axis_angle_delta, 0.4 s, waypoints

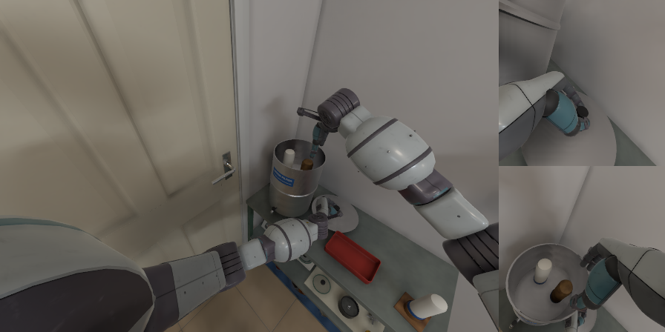R 770 35 412, 1 6 -100, 100 -6 1, 76, tips 22 10 153, 30 106 154, 6 107 155. L 809 -150 41, 52 -67 -54, -79 -61 -1, 11, tips 23 -37 153, 24 -81 154, 9 -56 78. Base. Camera 103 35 856, 68 30 -67, 41 -91 0

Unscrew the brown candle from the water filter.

right position: 0.7 1.8 -2.2; rotation: -0.82 0.06 0.57 4.0; thumb: 0.0 0.0 0.0; index: 0.0 0.0 0.0; middle: 0.0 0.1 0.0
left position: 0.1 0.0 0.0; rotation: 0.74 0.67 -0.07 0.1; gripper: 0.0; thumb: 0.4 -2.9 -1.0; index: 0.3 2.7 -1.0; middle: 0.0 0.0 0.0
base: 0.0 0.0 0.0
